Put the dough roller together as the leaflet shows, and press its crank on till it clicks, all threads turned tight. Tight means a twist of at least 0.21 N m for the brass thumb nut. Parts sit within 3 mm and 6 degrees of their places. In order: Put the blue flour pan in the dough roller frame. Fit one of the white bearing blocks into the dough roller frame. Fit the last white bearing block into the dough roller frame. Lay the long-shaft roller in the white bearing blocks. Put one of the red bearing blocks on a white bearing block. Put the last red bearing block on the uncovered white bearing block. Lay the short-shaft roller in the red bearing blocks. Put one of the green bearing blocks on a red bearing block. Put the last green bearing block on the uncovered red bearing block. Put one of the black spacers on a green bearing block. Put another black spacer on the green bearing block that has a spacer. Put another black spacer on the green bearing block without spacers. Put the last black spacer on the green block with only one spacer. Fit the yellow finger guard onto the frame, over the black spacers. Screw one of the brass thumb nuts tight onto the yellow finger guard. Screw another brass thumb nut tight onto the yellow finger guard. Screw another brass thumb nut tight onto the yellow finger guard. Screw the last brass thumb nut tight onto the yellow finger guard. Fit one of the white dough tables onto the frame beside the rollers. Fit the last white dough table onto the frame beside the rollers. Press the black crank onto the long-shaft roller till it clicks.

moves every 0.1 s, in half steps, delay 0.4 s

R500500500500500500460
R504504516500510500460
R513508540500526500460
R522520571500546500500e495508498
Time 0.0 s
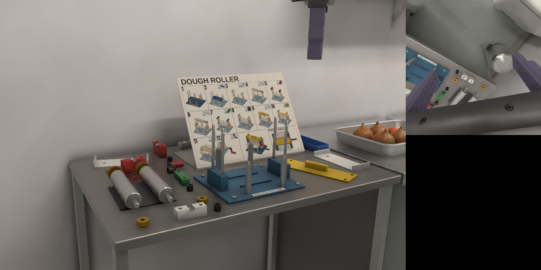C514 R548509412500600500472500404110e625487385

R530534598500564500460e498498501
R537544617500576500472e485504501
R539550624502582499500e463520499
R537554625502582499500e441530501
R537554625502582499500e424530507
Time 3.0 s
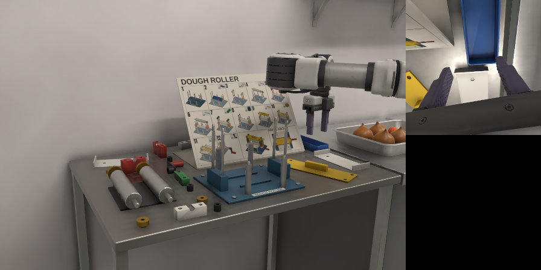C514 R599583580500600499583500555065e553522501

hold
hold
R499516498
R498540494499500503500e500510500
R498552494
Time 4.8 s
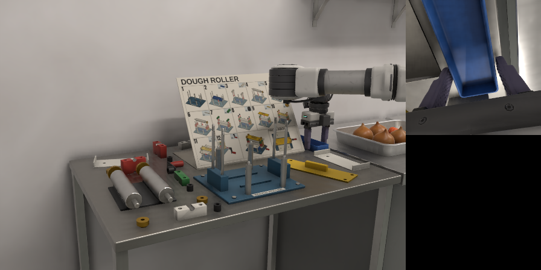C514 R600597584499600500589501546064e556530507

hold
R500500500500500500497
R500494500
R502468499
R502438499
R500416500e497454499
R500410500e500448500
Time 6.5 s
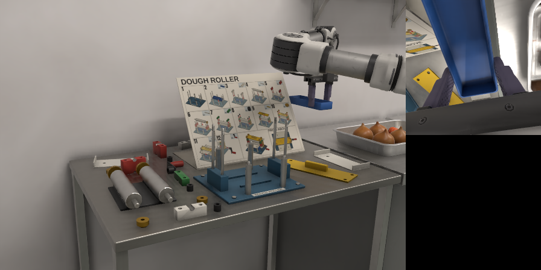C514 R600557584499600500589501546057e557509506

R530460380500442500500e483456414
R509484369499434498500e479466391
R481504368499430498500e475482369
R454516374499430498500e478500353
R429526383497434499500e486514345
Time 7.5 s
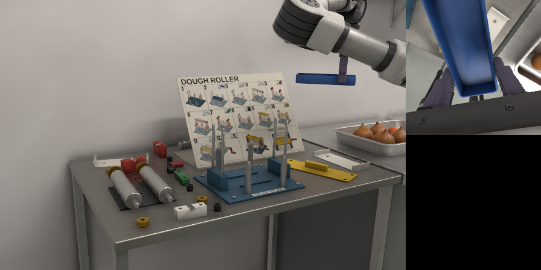C514 R601534538499600500527500596057e552492465

R376536446500460500500e537506416
R376534452500462500500e537492433
R383530460499468503500e523500458
R399528469499476503500e509514478
R425524481501482502500e504512488
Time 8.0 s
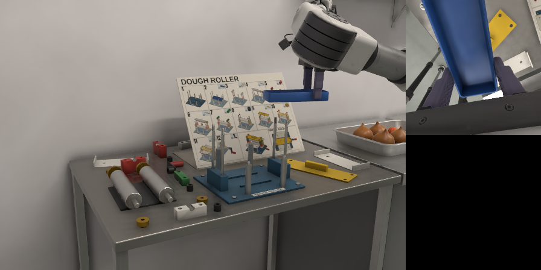C514 R573543517500600499481501598057e556502431

R451518488501488502500
R475510494
hold
hold
hold
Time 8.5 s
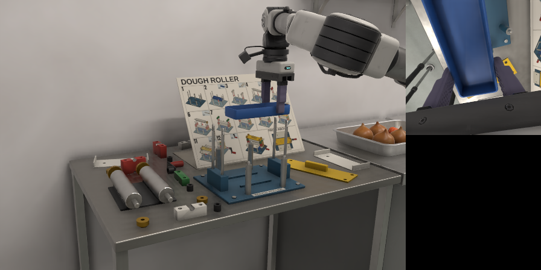C514 R546550508500600499456501590057e562503420

R500518504499500498500
R498538507500500496500
R498564507500500496500
R499580503e493538498
R500590500e495538498
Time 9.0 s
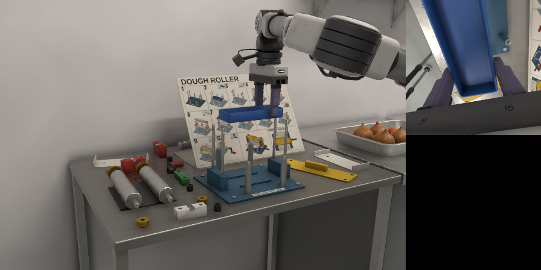C514 R543551507500600499454500589057e562504420

R502590499e496544495
R500588500e496544500
R500582500e496540501
R500572500e496534501
R500562500e498532501
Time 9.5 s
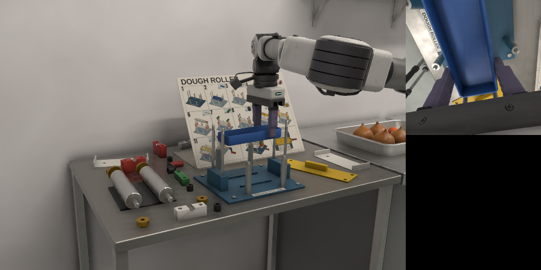C514 R543568508502600499454502589057e560513420

R499554498e498528501
R502546499
R500526500
hold
hold
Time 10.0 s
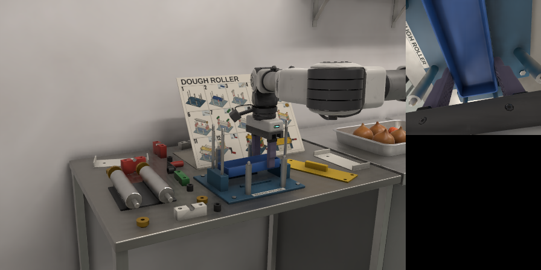C514 R543589508502600499454502589057e559523420

hold
R500500500500500500533
hold
hold
hold
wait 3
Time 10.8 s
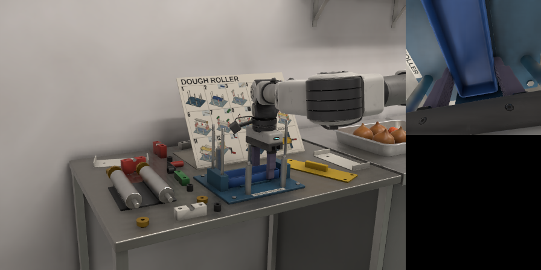C514 R543595508502600499454501589057e559526420

hold
R497482499
R495454498
R484422491e505456492
R470396481498496501500e508440493
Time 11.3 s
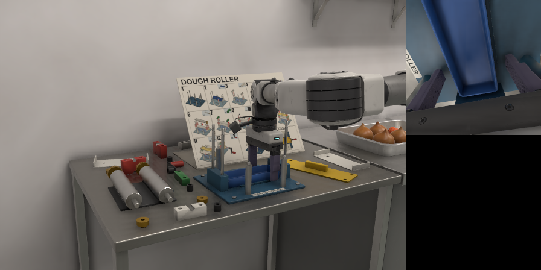C514 R543595508502600499454501589090e559526420

R455382472497492499500e511440490
R448382464495486498500e512440493
R440386454493478498500e513440495
R435396445490468497500e515438499
R428414431486456497500
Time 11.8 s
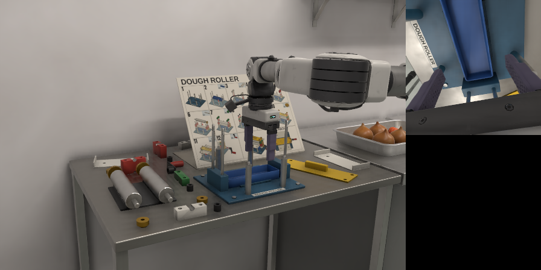C514 R539577505502600499452502588090e560518419

R421438414480440499500
R417472403475428503500e507464508
R419510396470418505500e500476513
R423546396467414508500e492498514
R432572402466416511500e486516514
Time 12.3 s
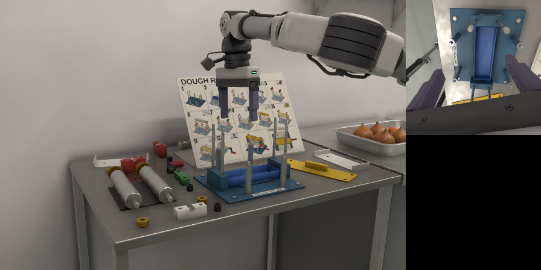C514 R522551490506599491430510570090e563503418

R441592411467424514500e482528515
R454602421469432516500e481538513
R463602435473444514500e480546514
R473596450477458513500e481546513
R482582468484472510500e488540509
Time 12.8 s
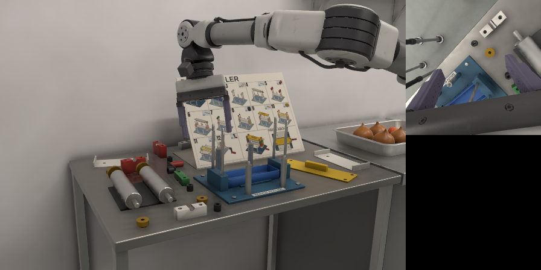C514 R502558464514595472401515501090e562500421

R491562482492484507500
R495538491495492504500
R497518499
hold
hold
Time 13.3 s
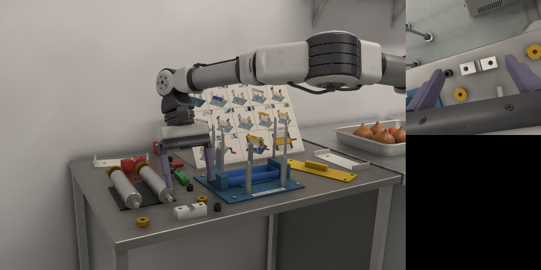C514 R495582450519590460409501459090e558510425

hold
R502528499
R504552500
R504560500502500499500
R501548502e495524504
R500528500e496508506
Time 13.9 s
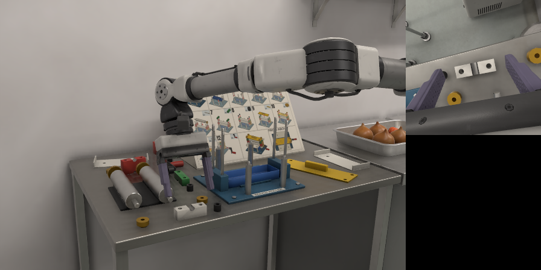C514 R494585450519589459410500457090e557513426

R500510500e497502503
hold
hold
R500500500500500500460
R500500500500500500460
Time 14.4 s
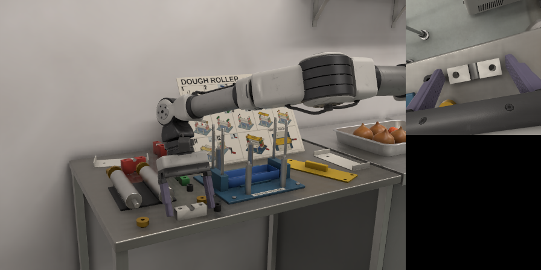C514 R495597450519590460410500457090e556519426

R500500500500500500460
hold
hold
R500500500500500500460
R500500500500500500490
R500500500500500500490
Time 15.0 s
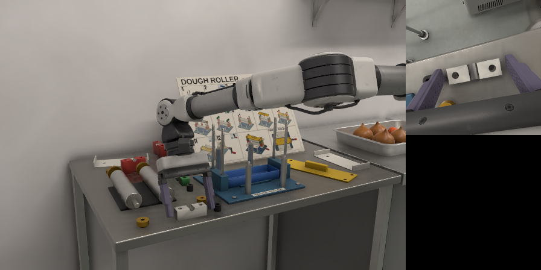C514 R495597450519590460410500457085e556519426

R500494500500502500490
R501468502
R502436506502504499500
R506406517506518500500e513442489
R512390534510534498500
R519386551513554500500
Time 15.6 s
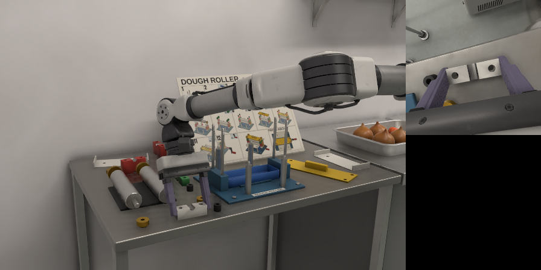C514 R495596450519590460409500458071e556519426

R524394564513568501500
R526406569511576502500e528442483
R526418571509578501500e526448488
R526430571503580503500e521458492
R526442571500580506500e517468494
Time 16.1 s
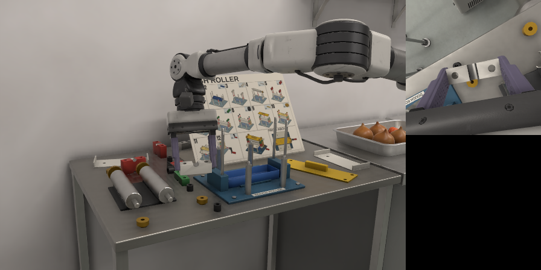C514 R498570458507593463401502487071e560505422

R526452571496578508500
R526464569492574507500e500508496
R522480560490564508500e493520498
R518498549490552508500e494512500
R512514532493536505500
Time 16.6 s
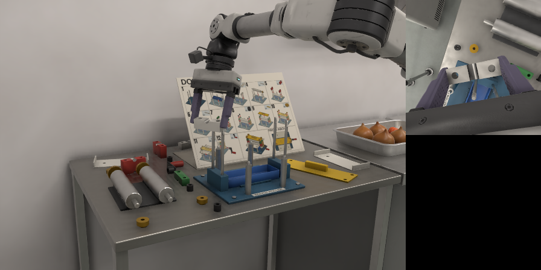C514 R505551477479594472417499556071e566493419

R507524519497520503500
R503518508498508501500
hold
hold
R500500500
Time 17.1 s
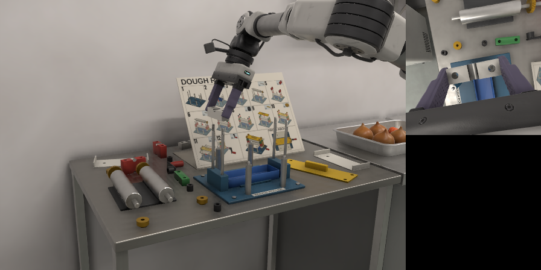C514 R510549490462590479452500588071e566495419

R500502500
R500508500
R499514498
R497518499
R498518501
R500520500
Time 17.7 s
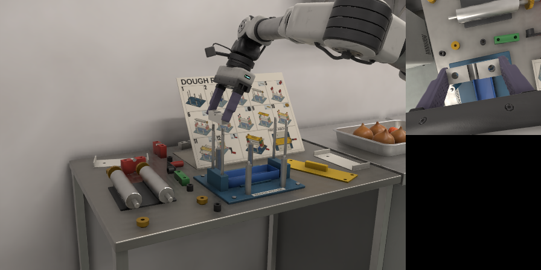C514 R510551490462590479454501589071e565496419

R502520499
R500522500
R500520500
R500514500
hold
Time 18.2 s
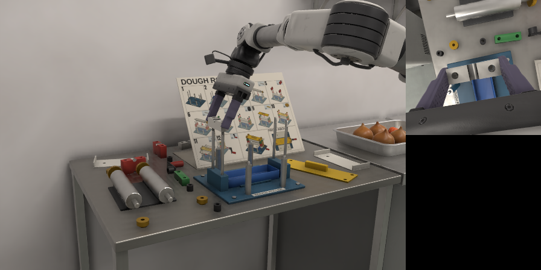C514 R510556490462590479454501589071e564498419

hold
hold
R500524500e498506501
R500550500e494516502
R500568500498500501500
R500572500
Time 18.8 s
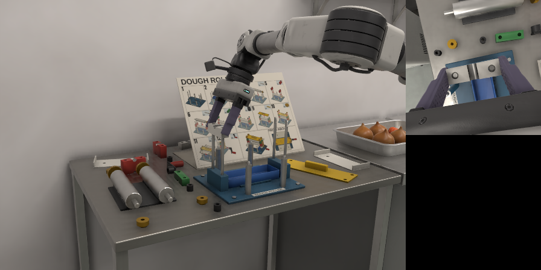C514 R510559490462590479454501589071e564500419

R500574500
R500568500
R500554500
R500538500e496514501
R500520500
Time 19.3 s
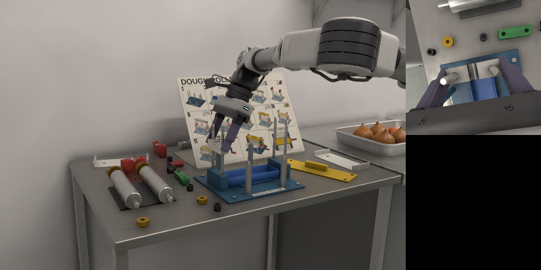C514 R509572490461590479454501589071e562505419

R502506499
hold
hold
R500502500500500500514
hold
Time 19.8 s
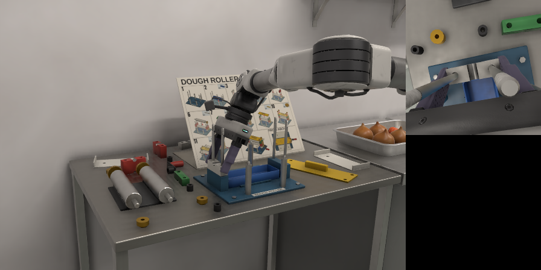C514 R509584490461590479454501589071e560512420

hold
hold
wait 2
R500494500
R500468500
R500436500
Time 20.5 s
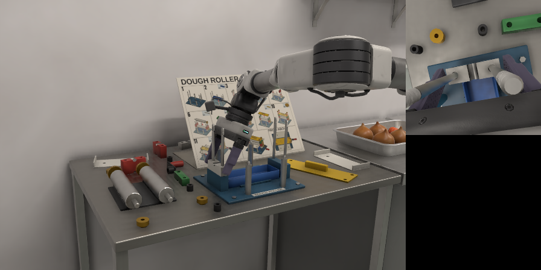C514 R510585490461590479454501589085e560512419

R500404500
R500386500e516440498
R500386500e518438502
R500400500e516448503
R500426500
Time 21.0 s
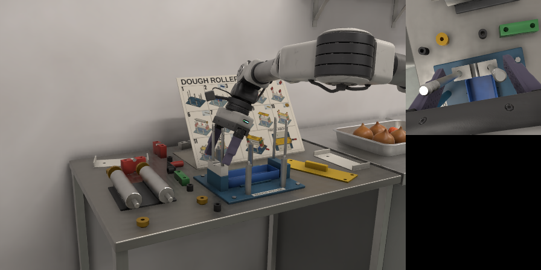C514 R510576490461590479454501589085e561509419

R499450498
R500476500
hold
hold
hold
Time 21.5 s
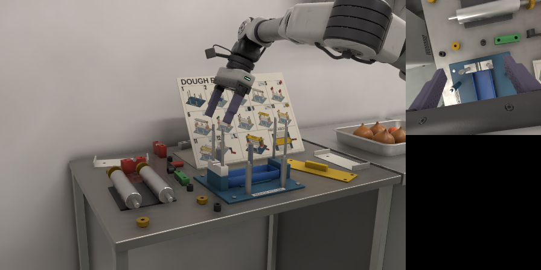C514 R510551490461590479454501589085e565496419

B501501500
B505505500
B513513499
B522522499
B529530499
B534535498
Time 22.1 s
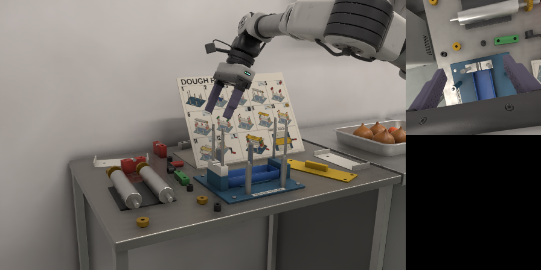C514 R510549490461590479454501589085e565494419

B537537498
B536536498
B532532499
B525526499
B517518499
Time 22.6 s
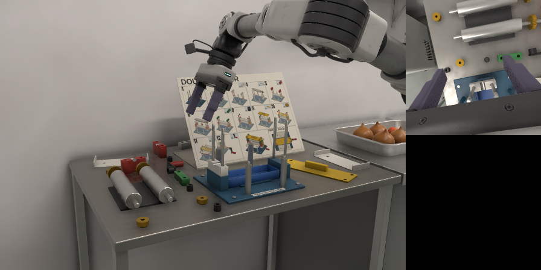C514 R495549483461590479454501589085e551494412

B508508499
B506505499
B512510499
B523520499
B532529499
